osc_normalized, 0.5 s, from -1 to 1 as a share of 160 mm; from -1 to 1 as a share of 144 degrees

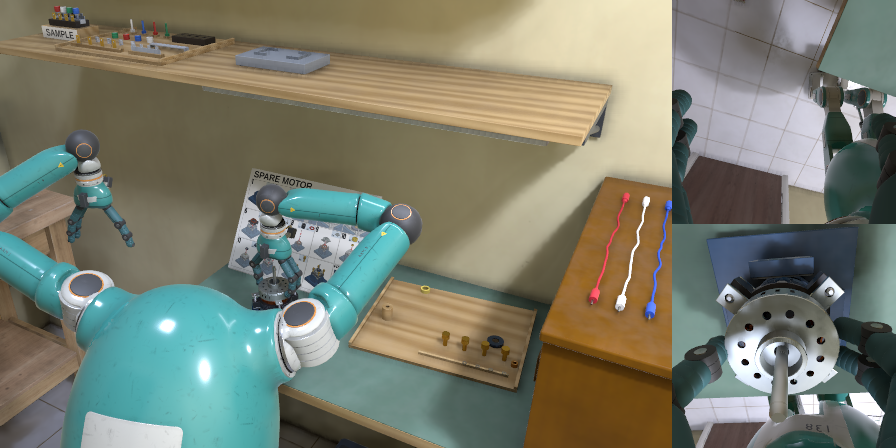R 387 -68 975, 2 2 -100, -29 -96 -2, 72, tips 0 -47 145, 12 42 145, -12 42 144. L 320 341 1095, 0 0 -100, 0 -100 0, 126, tips 0 75 145, 12 -74 147, -12 -74 147. Camera -834 -500 1815, 86 20 -46, 22 -98 0

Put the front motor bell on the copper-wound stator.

[0.001, 0.000, -0.082, 0.000, 0.000, 0.000, 0.09, 0.000, -0.010, -0.002, 0.000, 0.011, 0.004, 0.000, 0.011, 0.002, 0.000, 0.000, 0.000, 0.000, 0.000, 0.000, -1.00, 0.000, 0.000, 0.000, 0.000, 0.000, 0.000, 0.000, 0.000, 0.000]
